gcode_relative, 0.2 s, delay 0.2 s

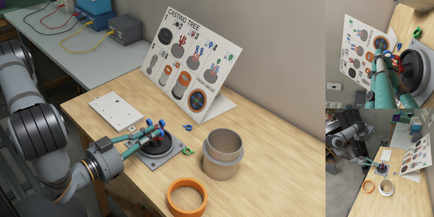R 380 -396 958, 100 -2 -1, -3 -86 -50, 13. Base. Camera 4 -857 1575, 50 56 -66, 75 -66 1

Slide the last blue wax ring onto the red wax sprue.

G91 G1 X11.6 Y0.9 Z11.3 A-18.7 B5.6 C7.7 S13.0
